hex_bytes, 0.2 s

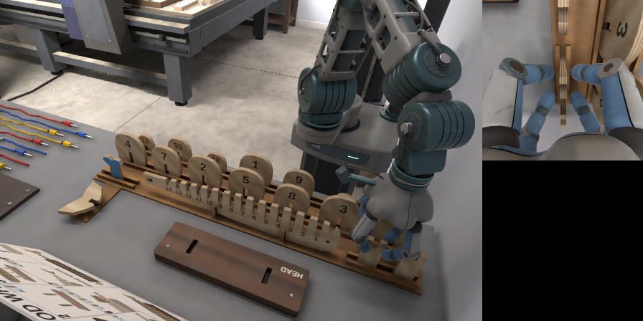R 277 490 371, 0 100 0, 93 0 37, 39, tips 0 -29 158, 29 0 158, 0 29 158, -29 0 158. Base. Camera 578, 2 63 78, 100 -3 0

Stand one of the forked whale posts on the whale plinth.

802808930800800800C29800800800800800800800800800800800800800800800
